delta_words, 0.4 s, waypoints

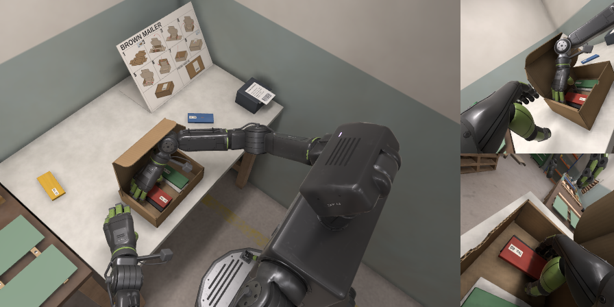R -152 1066 517, -6 100 3, -58 -1 -81, 71, tips 13 2 124, 20 87 125, 4 89 125, -13 89 122, -28 89 109. L -179 931 348, -8 87 48, 34 48 -81, 69, tips 15 -4 125, 21 -88 126, 4 -88 125, -13 -88 121, -27 -87 110. Base. Camera 1883, 11 83 55, 99 -13 0

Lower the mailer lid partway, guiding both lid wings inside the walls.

R right 45 up 25 near 31 tipaway 3 tipleft 6 close 17t502512500i501498501m500490500r500491499l500494500 L left 18 up 67 away 26 tipnear 7 cw 6 tipright 9 close 17t500491500i500509500m500508500r500508500l500505499 B500500500
